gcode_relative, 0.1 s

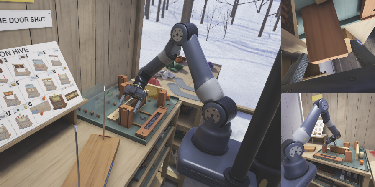R 499 -2 115, 5 75 -65, -100 6 0, 86. Base. Camera 80 797 639, 36 -83 -43, -89 -44 9

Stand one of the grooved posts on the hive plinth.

G91 G1 X-0.5 Y0.0 Z-1.3
